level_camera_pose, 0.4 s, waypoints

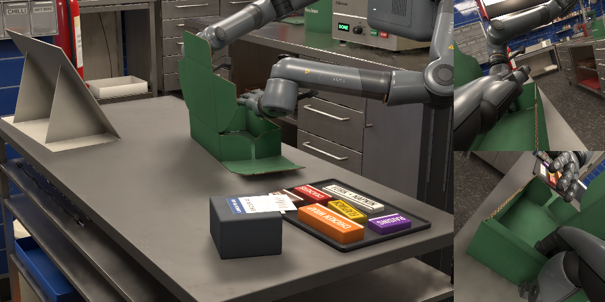R -37 537 1936, 0 100 0, 31 0 -95, 12, tips 17 36 122, 25 64 124, 6 65 124, -14 65 120. L 101 493 1788, 12 83 54, 51 42 -76, 28, tips 59 -103 74, 33 -143 97, 6 -153 102, -22 -144 97. Base. Camera 1404, 0 30 95, 100 1 0
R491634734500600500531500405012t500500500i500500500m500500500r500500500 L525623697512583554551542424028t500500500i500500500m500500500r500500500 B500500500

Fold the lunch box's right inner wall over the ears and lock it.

R491634734500600500531500405000t503517494i499486495m500494498r500498499 L529619719539571559555534424028t501500500
